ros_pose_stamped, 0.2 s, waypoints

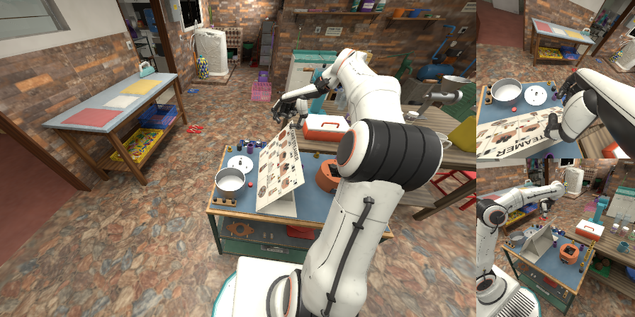R 649 37 331, -21 12 -97, 62 78 -4, 26, tips 24 34 155, 23 100 156, 9 61 105, -14 58 93, -30 55 85. Base. Camera 23 166 730, 70 9 -71, 13 -99 0
pose: {position: {x: 0.6491, y: 0.0366, z: 0.3308}, orientation: {x: -0.328, y: -0.937, z: -0.023, w: 0.120}}
gripper: {position: 0.0256}
thumb: {thumb_x: 0.0236, thumb_y: 0.0337, thumb_z: 0.1547}
index: {index_x: 0.0234, index_y: 0.0997, index_z: 0.1563}
middle: {middle_x: 0.0093, middle_y: 0.0613, middle_z: 0.1053}
ring: {ring_x: -0.0141, ring_y: 0.0576, ring_z: 0.0933}
little: {little_x: -0.0304, little_y: 0.0554, little_z: 0.0845}
base: {forward: 0.0000, left: 0.0000, turn_left: 0.000}

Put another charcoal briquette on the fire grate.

pose: {position: {x: 0.6693, y: 0.0625, z: 0.3117}, orientation: {x: -0.401, y: -0.910, z: -0.028, w: 0.097}}
gripper: {position: 0.0259}
thumb: {thumb_x: 0.0230, thumb_y: 0.0333, thumb_z: 0.1547}
index: {index_x: 0.0231, index_y: 0.0997, index_z: 0.1561}
middle: {middle_x: 0.0093, middle_y: 0.0619, middle_z: 0.1047}
ring: {ring_x: -0.0141, ring_y: 0.0576, ring_z: 0.0935}
little: {little_x: -0.0295, little_y: 0.0555, little_z: 0.0841}
base: {forward: 0.0000, left: 0.0001, turn_left: 0.000}
